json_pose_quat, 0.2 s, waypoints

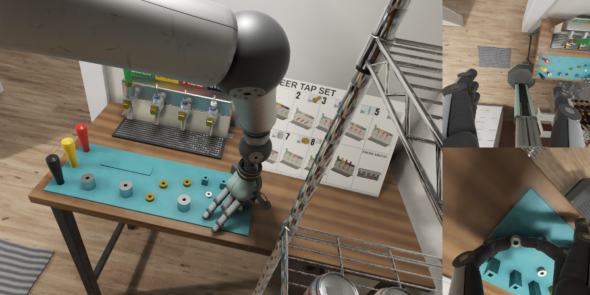R 407 -594 5, -1 0 -100, -70 71 1, 14, tips 0 -17 127, 23 97 134, 0 14 129, -23 97 134. L 537 144 543, 0 0 -100, 0 -100 0, 126, tips 0 76 145, 23 -74 147, 0 -74 147, -23 -74 147. Base. Camera -111 -552 671, 75 5 -66, 17 -98 12
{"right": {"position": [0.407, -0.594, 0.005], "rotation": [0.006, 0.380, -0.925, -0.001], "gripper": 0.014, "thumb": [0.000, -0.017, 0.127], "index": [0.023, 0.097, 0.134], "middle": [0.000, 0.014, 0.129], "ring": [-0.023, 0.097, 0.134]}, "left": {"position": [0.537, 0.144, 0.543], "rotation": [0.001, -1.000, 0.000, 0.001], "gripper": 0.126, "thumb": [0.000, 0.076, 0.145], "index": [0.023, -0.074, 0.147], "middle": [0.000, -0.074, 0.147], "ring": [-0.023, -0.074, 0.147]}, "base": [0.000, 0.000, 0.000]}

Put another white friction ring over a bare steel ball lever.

{"right": {"position": [0.419, -0.580, 0.034], "rotation": [0.005, 0.380, -0.925, 0.000], "gripper": 0.000, "thumb": [0.000, -0.015, 0.127], "index": [0.023, 0.091, 0.139], "middle": [0.000, 0.011, 0.127], "ring": [-0.023, 0.091, 0.138]}, "left": {"position": [0.536, 0.144, 0.543], "rotation": [0.001, -1.000, 0.000, 0.002]}}
